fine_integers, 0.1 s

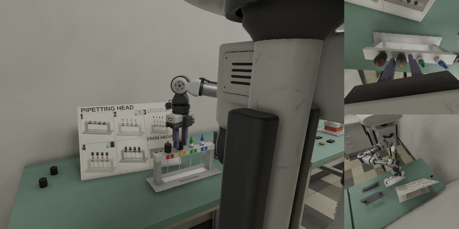R 624 -105 152, -1 0 -100, 23 -97 0, 35. Base. Camera 11 322 449, 82 -52 -24, -54 -84 1
62368,-10542,15163,31197,3696,-94,3500,0,0,0

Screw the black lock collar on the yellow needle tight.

62320,-10529,15169,31194,3683,-92,0,-3,-1,0
